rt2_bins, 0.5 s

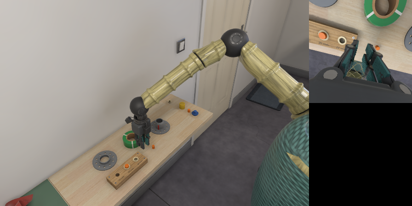R 682 247 104, 1 1 -100, 15 -99 0, 22. Camera 24 653 919, 64 -48 -60, -62 -78 -4

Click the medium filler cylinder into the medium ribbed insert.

0 149 36 143 128 129 128 194
